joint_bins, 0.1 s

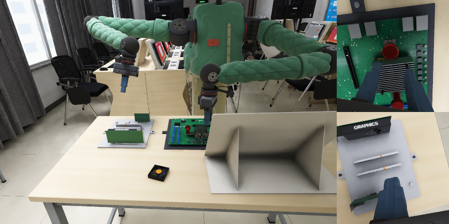R joints 44 101 -50 137 -113 74 50, 516 -551 1010, 32 -23 -92, -14 -97 19, 0. L joints 79 14 -91 103 -102 88 -27, 653 -167 894, 2 -2 -100, 90 -43 2, 34. Torso joints 673. Base. Camera 1452 -335 1325, -90 -1 -43, 2 100 -5

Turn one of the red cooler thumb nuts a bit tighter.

128 128 128 128 128 128 128 0 127 124 129 125 127 129 144 80 128 128 128 128
